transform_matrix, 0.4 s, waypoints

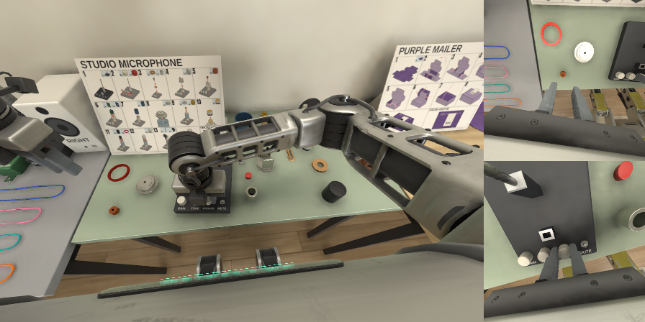R 291 68 46, 0 0 -100, -12 -99 0, 21. L 331 340 192, 0 0 -100, -26 -97 0, 28. Base. Head -6 55. Camera 112 -8 475, 57 -6 -82, -11 -99 0
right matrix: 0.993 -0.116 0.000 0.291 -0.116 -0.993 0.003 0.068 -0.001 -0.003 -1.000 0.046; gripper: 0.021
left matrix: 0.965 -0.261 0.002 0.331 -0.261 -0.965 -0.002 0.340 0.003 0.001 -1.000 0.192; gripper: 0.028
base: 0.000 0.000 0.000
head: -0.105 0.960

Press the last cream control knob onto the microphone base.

right matrix: 0.993 -0.116 0.000 0.291 -0.116 -0.993 0.002 0.068 0.000 -0.003 -1.000 0.035; gripper: 0.000
left matrix: 0.967 -0.253 0.002 0.331 -0.253 -0.967 -0.002 0.340 0.003 0.001 -1.000 0.191
